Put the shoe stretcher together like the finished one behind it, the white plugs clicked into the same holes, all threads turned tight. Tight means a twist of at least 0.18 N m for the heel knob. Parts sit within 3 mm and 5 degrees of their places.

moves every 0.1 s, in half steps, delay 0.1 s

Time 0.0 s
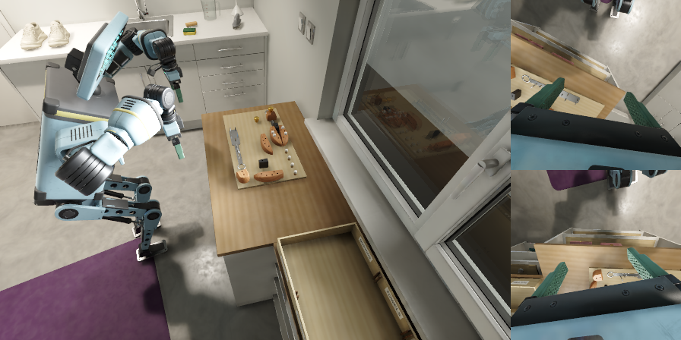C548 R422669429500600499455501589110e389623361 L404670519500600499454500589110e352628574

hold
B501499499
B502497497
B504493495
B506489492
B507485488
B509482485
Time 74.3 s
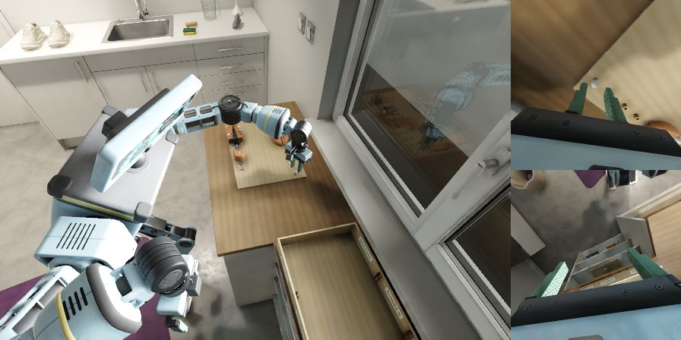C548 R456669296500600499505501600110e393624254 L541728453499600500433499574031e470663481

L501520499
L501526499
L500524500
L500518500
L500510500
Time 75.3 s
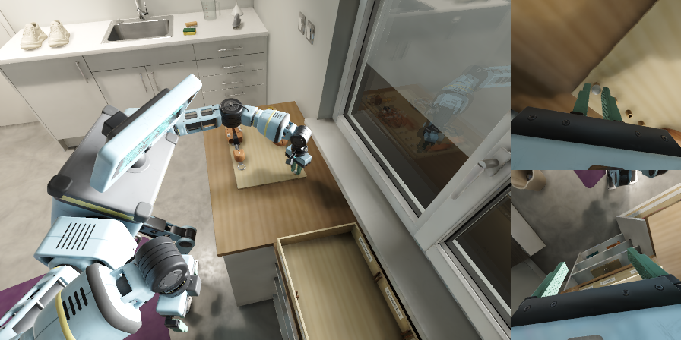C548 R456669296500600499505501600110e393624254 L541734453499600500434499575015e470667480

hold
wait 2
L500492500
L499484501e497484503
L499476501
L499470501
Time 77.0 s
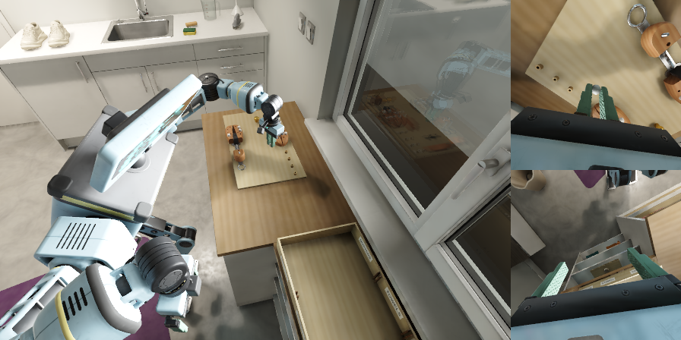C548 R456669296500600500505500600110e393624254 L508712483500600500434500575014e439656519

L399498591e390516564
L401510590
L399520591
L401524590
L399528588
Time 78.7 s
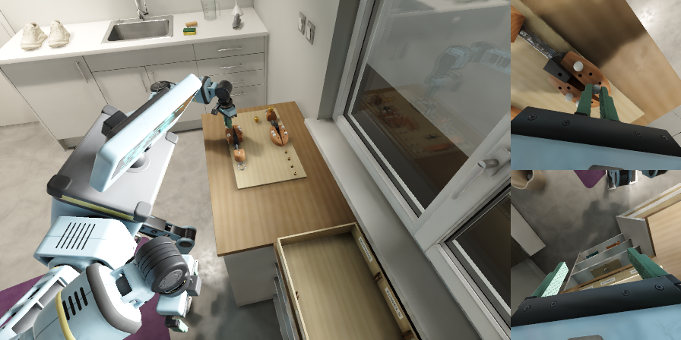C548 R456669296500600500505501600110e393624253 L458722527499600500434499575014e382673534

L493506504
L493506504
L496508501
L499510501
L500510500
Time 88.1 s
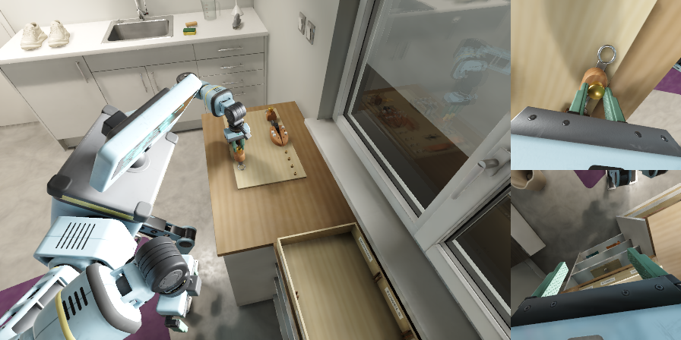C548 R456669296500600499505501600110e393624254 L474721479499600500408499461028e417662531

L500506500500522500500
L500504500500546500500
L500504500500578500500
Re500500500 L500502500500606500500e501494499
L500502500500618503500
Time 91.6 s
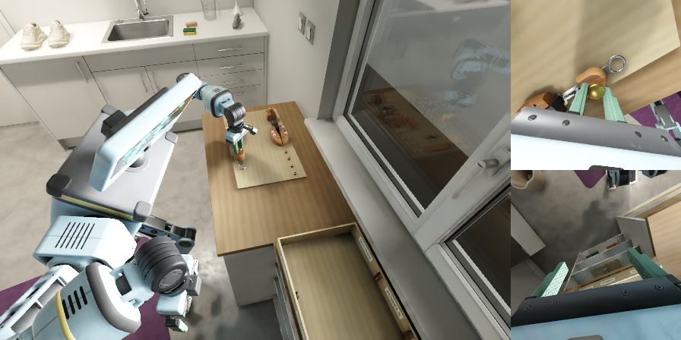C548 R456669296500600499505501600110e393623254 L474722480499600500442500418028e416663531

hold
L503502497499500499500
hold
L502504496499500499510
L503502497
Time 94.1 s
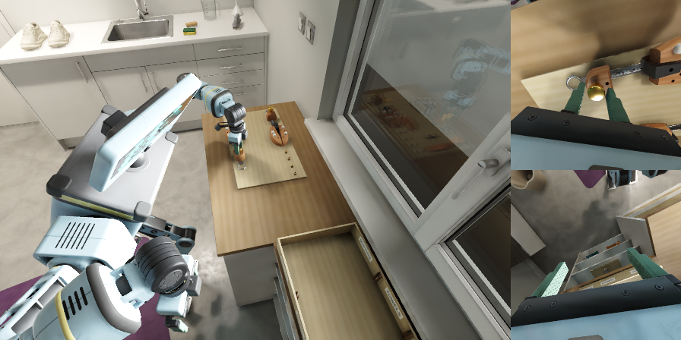C548 R456669296500600499505501600110e393623254 L474722479500600500516500599038e417663531

L499500501500380500500
L500498500500380500500
L500500500500382500500
L500500500500382500500
L500500500499380499500e499498501
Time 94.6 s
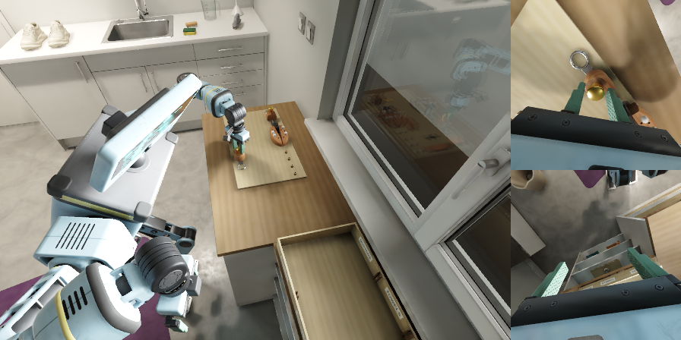C548 R456669296500600499505501600110e393623254 L474722479499600500413499549038e417663531

Re503506497 L500500500500380500500
L500502500500384500500e500498500
L500502500500400500500
L500498500500420500500
L500500500500452500500
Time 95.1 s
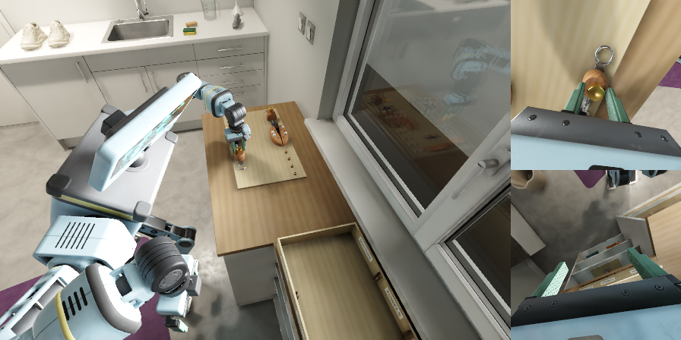C548 R456669296500600499505501600110e393624253 L474722479499600500411499455038e417662531

L500500500500482500477
hold
hold
hold
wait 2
L500502500500530500500
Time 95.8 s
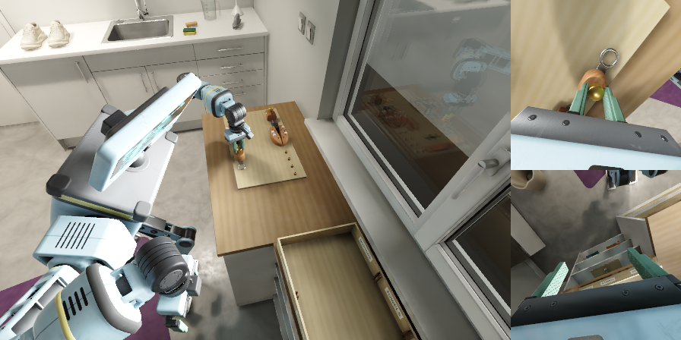C548 R456669296500600499505501600110e393624253 L474722479499600499414499448028e417662531

L500502500500564500500
L500502500500590500500
Re499500501 L500502500499608499500e497496500
L500502500499618499500
L500502500500620500500
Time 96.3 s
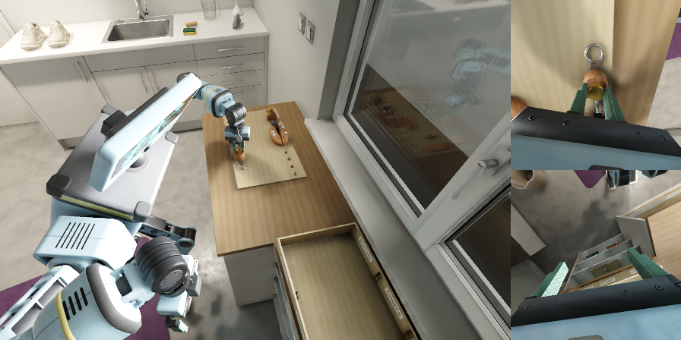C548 R456669296499600499505501600110e393624253 L474722479499600499404499530028e417662531

L500502500500620500500
L500502500499620499500
Re500502500 L500502500499620499500e497496500
L500502500499620499500
L500502500499618499500
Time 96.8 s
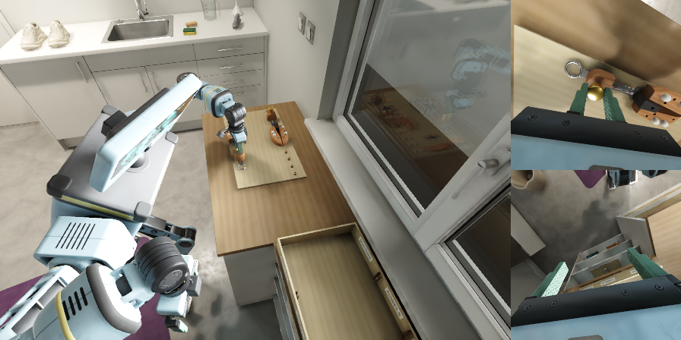C548 R456669296500600499505501600110e393624254 L474722479499600500474500597028e417662531

L500502500499618501500
L500502500499620501500
L500502500499620501500e500498500
L500502500499620501500
L499502499499620501500
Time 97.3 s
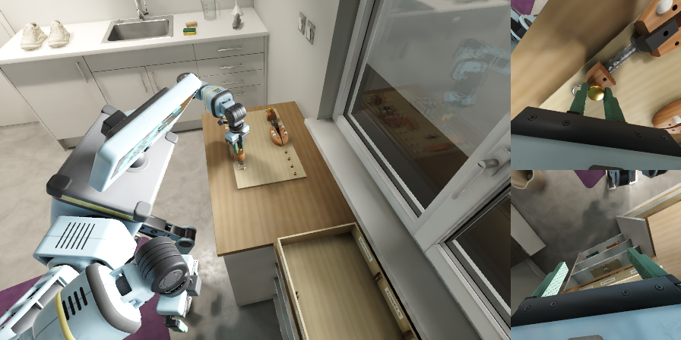C548 R456669296500600499505501600110e393624253 L474722479499600500575500566028e417663531

L499502499499620501500
Re499500501 L499502499499618501500e500496500
L499502499499618501500
L499502499499620501500
L499502499500620503500
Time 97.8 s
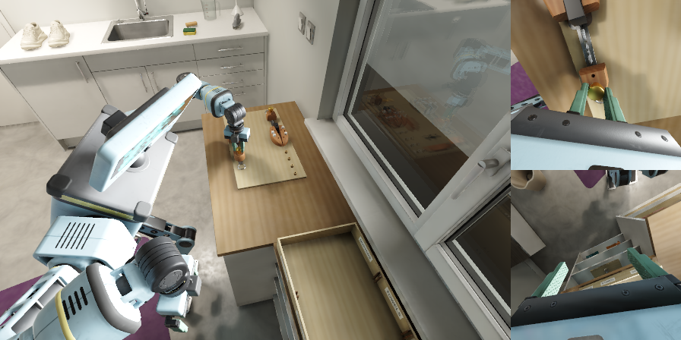C548 R456669296500600499505501600110e393623254 L474722479500600500593500463028e417662531

L499502499501620501500
Re499500501 L499502499501620501500e501496499
L499502499500620503500
L499502499500620503500
L499502499500616500500
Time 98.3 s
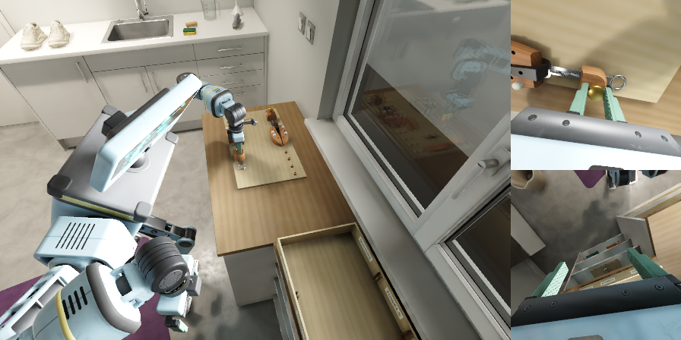C548 R456669296500600499505501600110e393623254 L474722479499600500496500400028e417663531

L499502499500598500500
Re500500500 L499502499500576500500e501494499
L499502499500544500500
L499502499500516500500
hold
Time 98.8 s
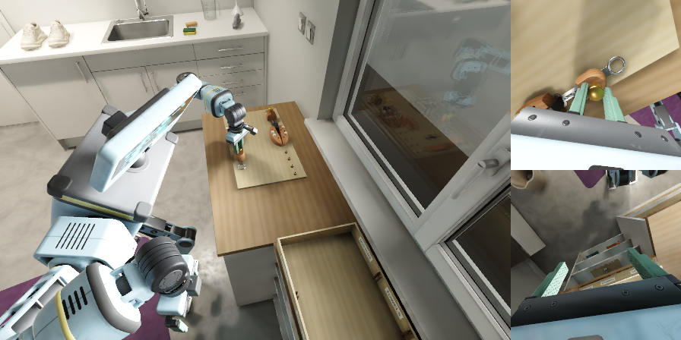C548 R456669296500600499505501600110e393623254 L474722479500600500442500418028e417662531

hold
L500500500500500500510
L500500500500494500500
L500500500500470500500
L500500500500440500500
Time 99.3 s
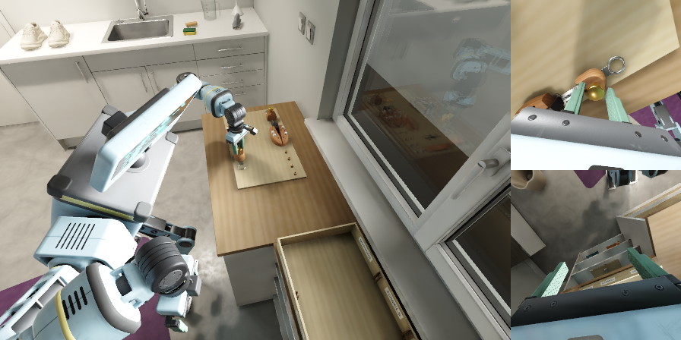C548 R456669296500600499505501600110e393623254 L474722479500600500445499416038e417662531

L500498500500412500500
L500498500500392500500
L500500500500382500500
L500500500500380500500e501498499
Re503506497 L500500500500380500500
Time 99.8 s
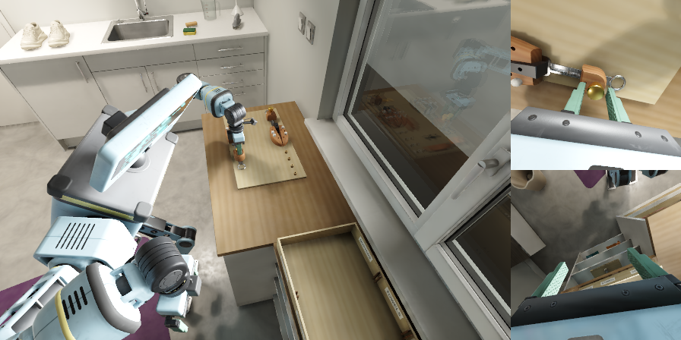C548 R456669296500600499505501600110e393623254 L474722479499600500543500410038e417663531

L500500500500380500500e501498499
L500500500500380500500
L500500500500382500500
L500502500500382500500
Re499500501 L500500500500380500500e500494500
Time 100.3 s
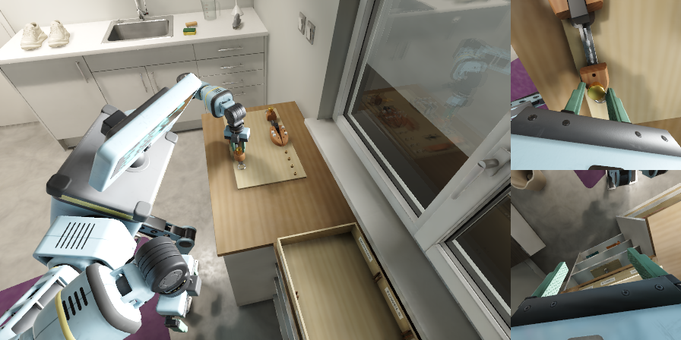C548 R456669296500600499505501600110e393624253 L474722479500600500599500487038e417663531

L500500500500380500500
L500498500500382500500
L500500500500382500500
L500500500500380500500
Re501500501 L500500500500380500500e500496500
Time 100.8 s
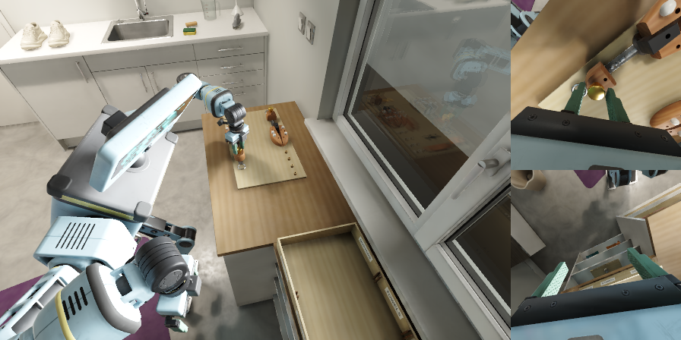C548 R456669296500600499505501600110e393624254 L474722479500600500546500589038e417663531

L500500500500380500500
L500500500500380500500
L500502500500382500500
L500500500500382500500
Re500500500 L500500500500380500500e499494501
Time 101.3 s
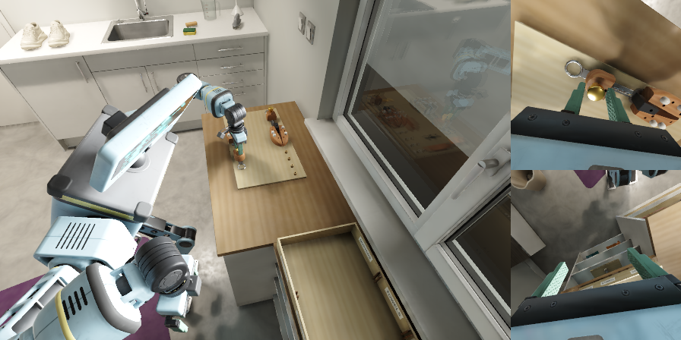C548 R456669296500600499505501600110e393624254 L474722479499600500440500580038e417663531

L500500500500380500500
L500500500500380500500
L500500500500380500500
L500500500500384500500
L500500500500402500500
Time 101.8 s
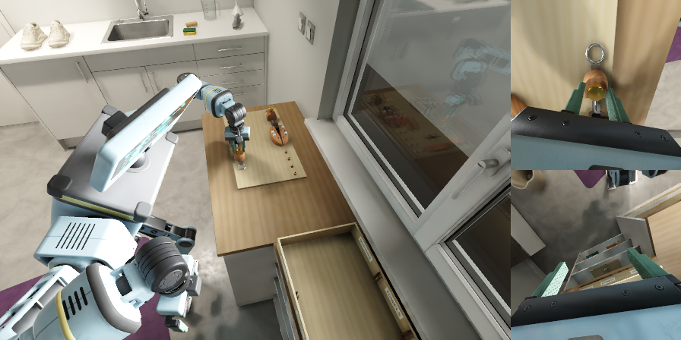C548 R456669296500600499505501600110e393624254 L474722479499600500402499482038e417663531

Re500500500 L500500500500424500500e497494500
L500500500501458499500
L500500500501486499477
L500500500500498500500
L500500500
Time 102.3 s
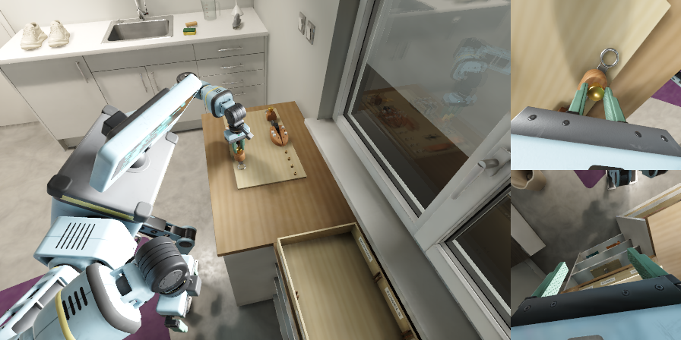C548 R456669296500600499505501600110e393624254 L474722479499600500414499449028e417662531

hold
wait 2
L500502500500530500500
L500502500500562500500
L500502500500590500500
L500502500500608500500
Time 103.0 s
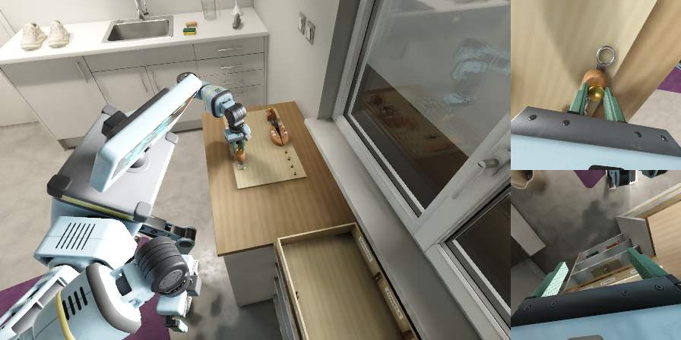C548 R456669296500600499505501600110e393624254 L474722479499600500403499477028e417662531

L500502500500618500500
L500502500500620500500e499498501
L500502500500620500500
L500502500499618501500
L500502500499618501500
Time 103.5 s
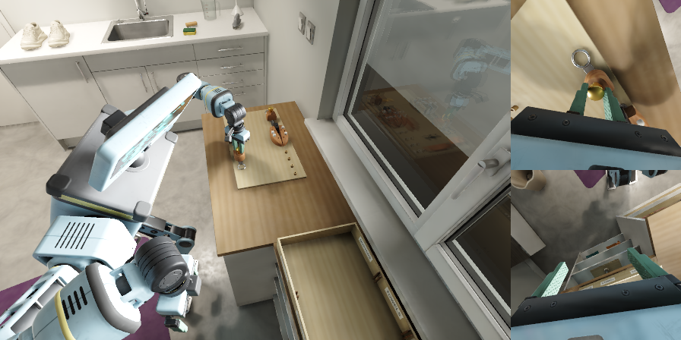C548 R456669296500600500505501600110e393623254 L474722479500600500435500576028e417663531

Re499500501 L500502500500620500500e500496500
Re501506499 L500502500500620500500
L500502500500620500500
L500502500500620500500
L500502500500620500500
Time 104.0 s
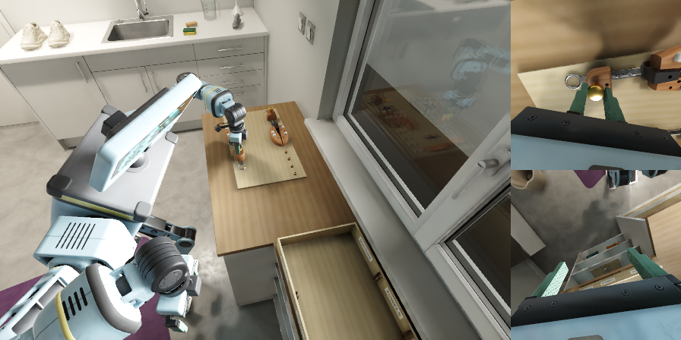C548 R456669296500600500505501600110e393624253 L474722479499600500539500592028e417663531

Re501500501 L500502500500618500500e501496499
L500502500500618500500
L499502499500620500500
L499502499500620500500
L499502499500620500500
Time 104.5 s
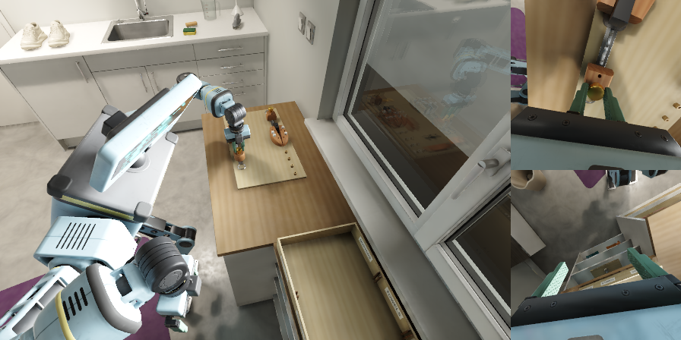C548 R456669296500600499505501600110e393624253 L474722479500600500600500506028e417663531

L499502499500620500500e503498500
L499502499500620500500
L499502499500620500500
L499502499501620501500
Re499500501 L499502499501620501500e501496499
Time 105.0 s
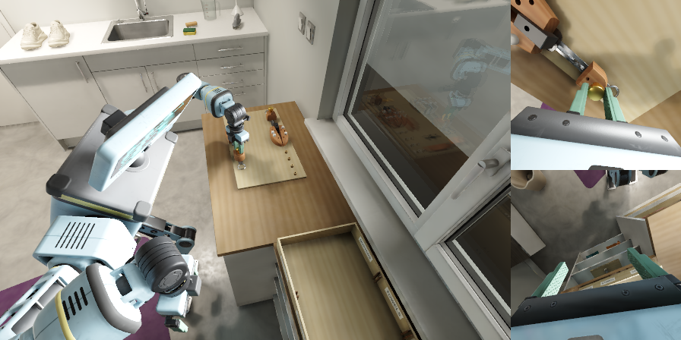C548 R456669296500600499505501600110e393624253 L474722479500600500549500413028e417663531

L499502499501618501500
L499502499501616501500
L499502499501600501500
L499502499500576500500
L500502500500544500500
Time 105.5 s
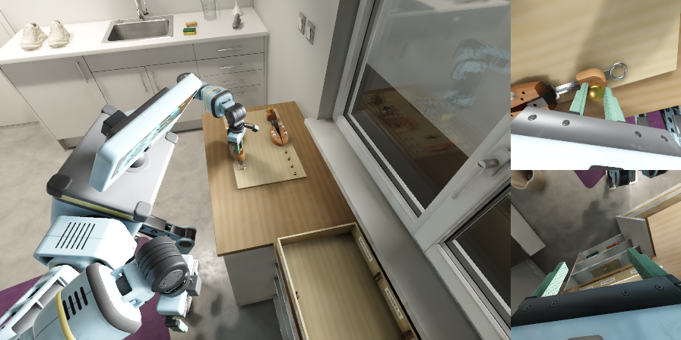C548 R456669296500600499505501600110e393624254 L474722479500600500453500412028e417663531

hold
hold
hold
L499502499500500500510
L500500500500498500500
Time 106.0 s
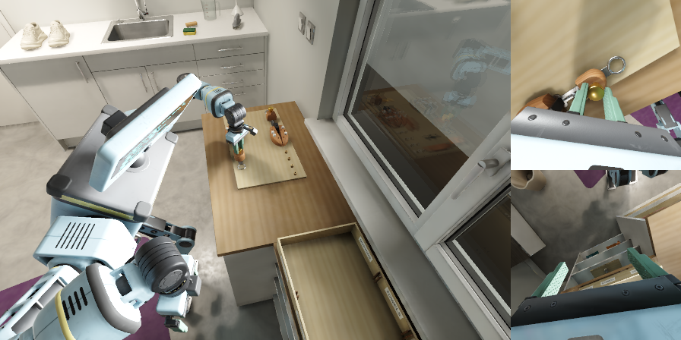C548 R456669296500600499505501600110e393624254 L474722479500600500442499419028e417663531

L500500500500486500500
L500498500500470500500
Re500502500 L500500500500438500500e500494500
L500500500500408500500
L500498500500390500500
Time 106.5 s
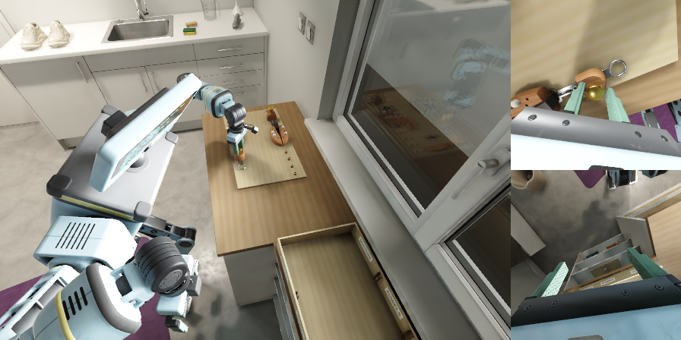C548 R456669296499600499505501600110e393624254 L474722479499600500472499404038e417662531

L500500500500384500500
L500500500500382500500
Re500500500 L500500500500380500500e500494500
L500500500500380500500
L500500500500382500500
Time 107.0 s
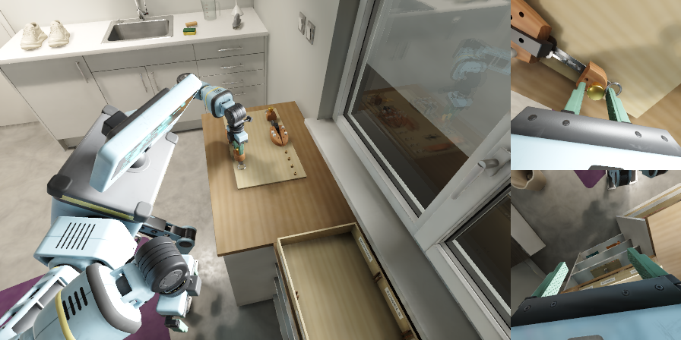C548 R456669296500600499505501600110e393624254 L474722479500600499572500431038e417662531

L500500500500386500500
L500500500500394500500
L500500500500424500500
L500500500501456501500
L500500500501480501500
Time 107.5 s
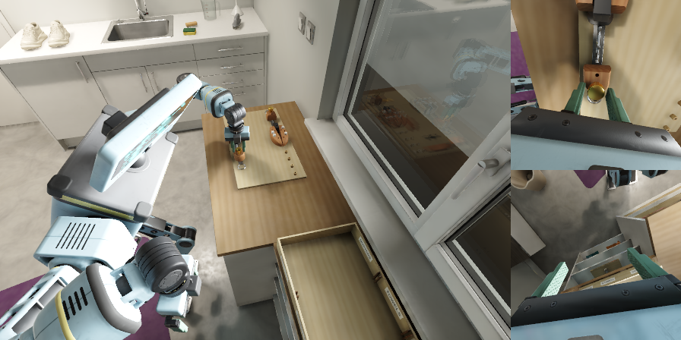C548 R456669296500600499505501600110e393624254 L474722479500600500599500512038e417663531

L500500500500494500477
hold
hold
hold
hold
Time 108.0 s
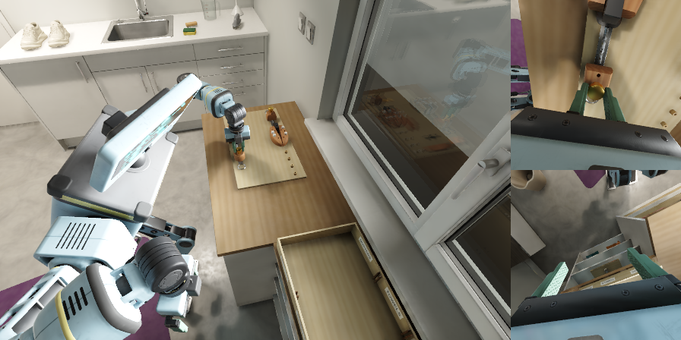C548 R456669296500600499505501600110e393624254 L474722479499600500598501517028e417663531

hold
L500502500500506500500
L500502500500514500500
Re500500500 L500504500500528500500e499494501
L499504501500542500500
L500504500500552500500
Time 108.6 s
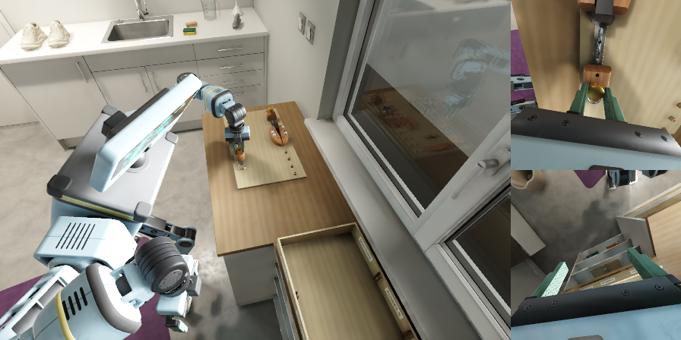C548 R456669296500600500505501600110e393624254 L474722479499600500600501498028e417662531

L500504500500556500500
L500504500500556500500
L500506500500556500500
L500506500500558500500
L500506500500558500500
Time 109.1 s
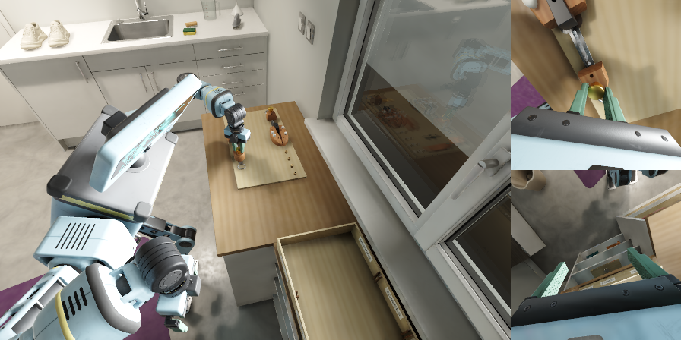C548 R456669296500600500505501600110e393624254 L474722479499600500586501448028e417663531

L500506500500556500500
L500506500500556500500
L500508500500554500500e500496500
L500508500500550500500e499496501
L500508500499536501500e500498500
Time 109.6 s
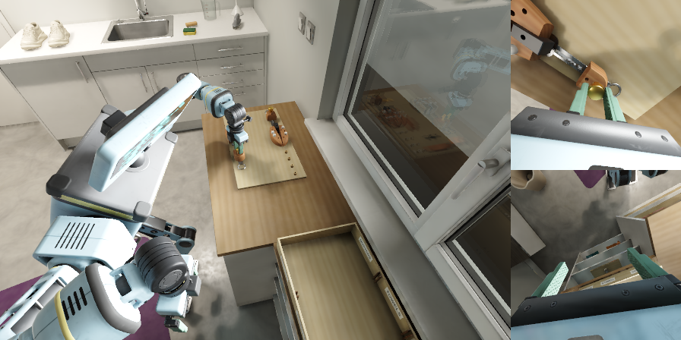C548 R456669296500600500505501600110e393623253 L474722479500600500551500414028e417662531

L500508500499522501500
hold
hold
L500508500500512500500
L500508500500522500500
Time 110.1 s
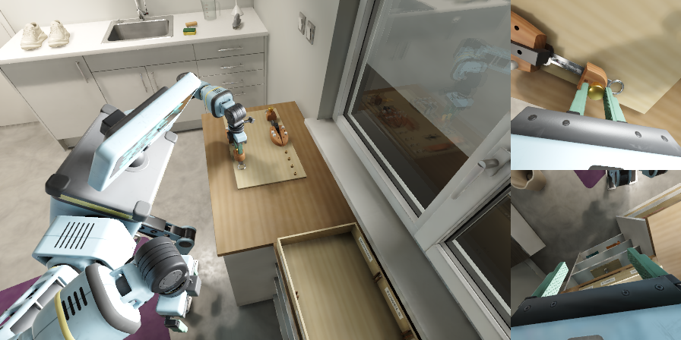C548 R456669296500600500505500600110e393623253 L474722479499600500540500408028e417662531

L500508500500526500500
L500508500500526500500
L500508500500518500500
hold
hold
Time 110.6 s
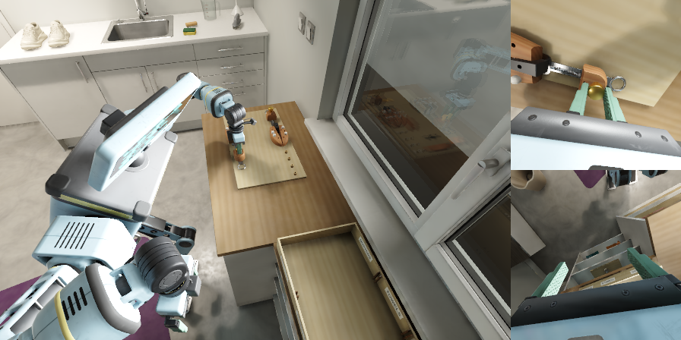C548 R456669296500600500505500600110e393623253 L474722479500600500525500403028e417662531

L500502500
L500500500499502501514
L500498500
hold
hold
hold
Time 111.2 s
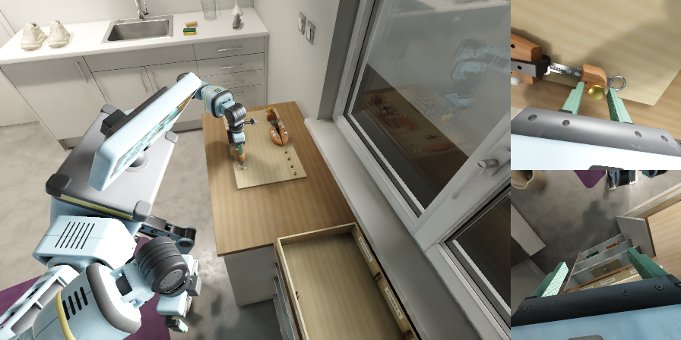C548 R456669296500600499505501600110e393623253 L474722479499600499524500403042e417662531

L500494500
L500488500
L500480500
L500472500
L494456505
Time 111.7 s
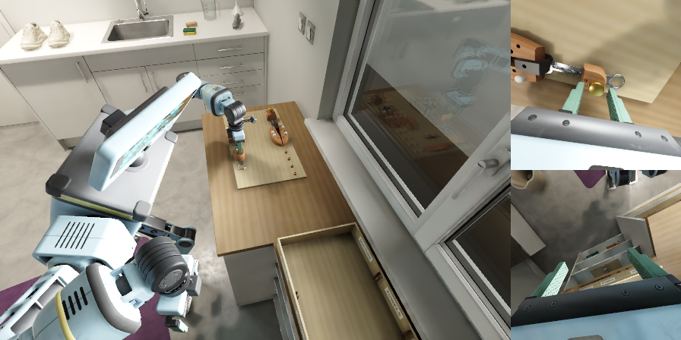C548 R456669296500600499505501600110e393623253 L474718479499600499524500403042e416662531

L488438514500500500528
L474426527
L465420536501498499500
L471426530
L482438519
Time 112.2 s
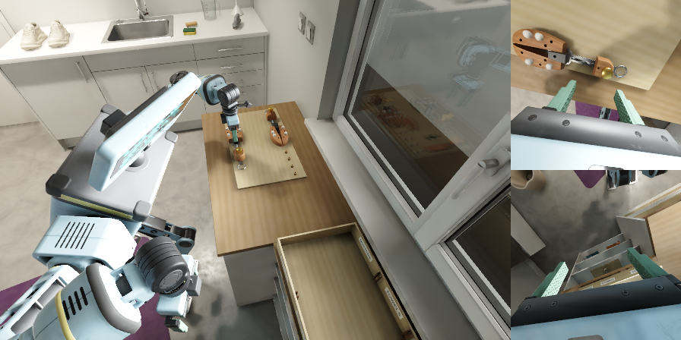C548 R456669296500600499505501600110e393623253 L468699486501600500525500403070e409661533

L493464510
L497488503
hold
L500500500
hold
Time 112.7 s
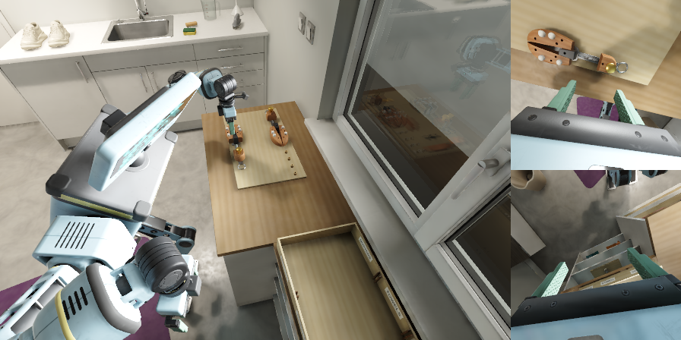C548 R456669296500600499505501600110e393623253 L467694487500600500525500403070e408660533

hold
hold
hold
hold
hold
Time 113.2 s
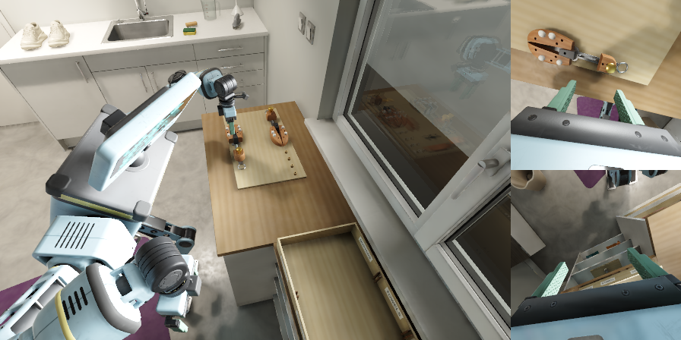C548 R456669296500600499505501600110e393623253 L467694487500600500525500403070e408660533

done
